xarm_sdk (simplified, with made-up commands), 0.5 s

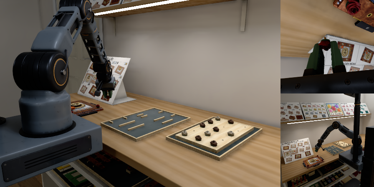R 527 357 882, 37 32 -87, -65 76 0, 17. Base. Camera -180 -663 1165, 66 71 -22, 73 -68 -1
arm.set_servo_cartesian([526.9, 356.7, 882.2, -179.9, 29.3, -139.8])
arm.set_gripper_position(151)
base.move(0.0, 0.0, 0.0)

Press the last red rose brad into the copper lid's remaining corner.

arm.set_servo_cartesian([493.4, 481.7, 876.1, -179.8, 30.8, -134.0])
arm.set_gripper_position(118)
